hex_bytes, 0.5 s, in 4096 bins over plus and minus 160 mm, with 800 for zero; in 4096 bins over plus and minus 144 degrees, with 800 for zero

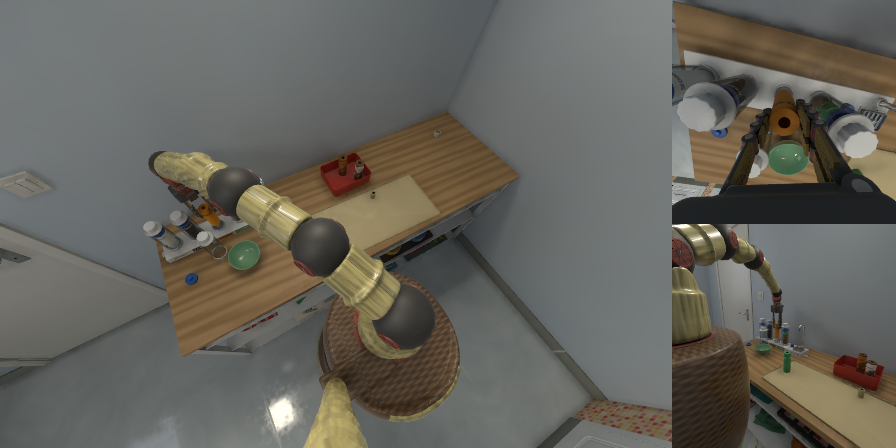R -533 878 534, 0 100 0, 73 -1 69, 39. Base. Camera 1054, 1 88 47, 100 -1 0

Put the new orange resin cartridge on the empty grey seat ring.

7FD7FF970800800800C47800800800
